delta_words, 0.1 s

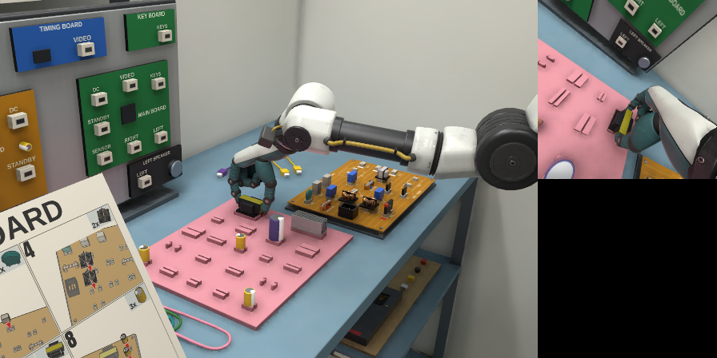R -18 454 945, -1 100 0, -83 -1 56, 27, tips 15 17 124, 16 75 125, 6 43 69, -10 40 61, -21 40 55. Base. Camera 489, 1 40 92, 100 -3 0

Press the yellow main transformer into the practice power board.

R right 1 up 10 away 2 cw 1 close 15t501514498i501487498m500500497r500500497l500500498 B500500500
